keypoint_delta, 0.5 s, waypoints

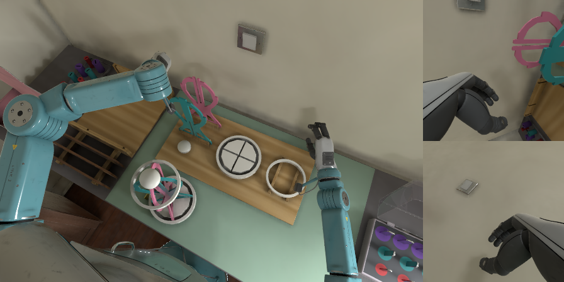R 282 732 352, -7 55 83, 9 -83 55, 36, tips 15 21 124, 21 72 126, 4 73 125. L -226 554 489, -66 68 33, -44 0 -90, 36, tips 15 -21 124, 21 -72 126, 4 -73 125. Base. Camera 936, -6 91 42, 100 7 0

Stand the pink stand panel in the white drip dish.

R409557627382483451428535465t500500500i500500500m500500500 L500500500502500504498500496t500500500i500500500m500500500 B500500500
